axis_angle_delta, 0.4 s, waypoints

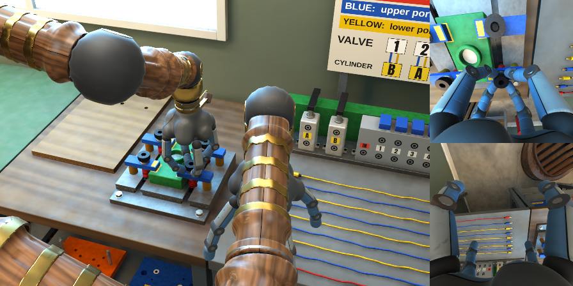R 621 -163 223, 0 0 -100, 0 100 0, 195, tips 0 -110 179, 109 0 179, 0 109 179, -109 0 179. L 594 221 106, 0 0 -100, 100 1 0, 27, tips 0 23 179, 23 -1 178, 0 -24 178, -24 0 178. Base. Camera 328 -757 952, 25 75 -61, 94 -34 -3

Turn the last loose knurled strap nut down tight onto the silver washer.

right position: 0.0 0.1 0.0; rotation: -0.55 -0.84 -0.02 0.1; ring: 0.0 0.0 0.0
left position: -0.1 0.0 0.0; rotation: 0.00 0.00 -1.00 45.8; gripper: 1.2; thumb: 0.0 -2.0 -1.1; index: -2.6 0.1 -1.6; middle: 0.1 2.7 -1.6; ring: 2.7 0.0 -1.6
base: 0.0 0.0 0.0
